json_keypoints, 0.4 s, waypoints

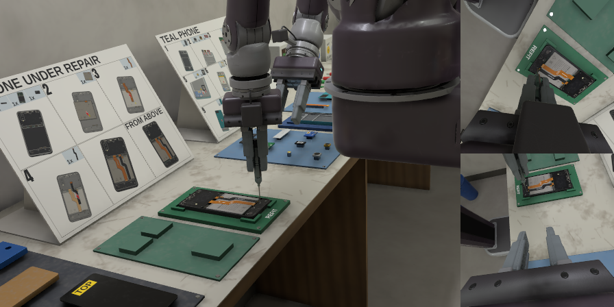R 371 -228 118, 0 67 -75, 100 1 1, 32. L 347 -48 89, 0 0 -100, 91 42 0, 12. Base. Camera -75 730 428, 49 -80 -34, -87 -49 -9
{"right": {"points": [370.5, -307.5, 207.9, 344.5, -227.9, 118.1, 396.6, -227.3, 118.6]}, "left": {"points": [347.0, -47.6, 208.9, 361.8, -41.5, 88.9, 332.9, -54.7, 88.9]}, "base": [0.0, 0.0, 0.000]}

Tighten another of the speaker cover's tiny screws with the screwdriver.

{"right": {"points": [370.4, -307.4, 208.0, 344.3, -227.8, 118.2, 396.5, -227.3, 118.7]}, "left": {"points": [346.3, -47.3, 204.0, 356.4, -47.7, 84.0, 336.2, -47.7, 84.0]}, "base": [0.1, 0.1, 0.000]}
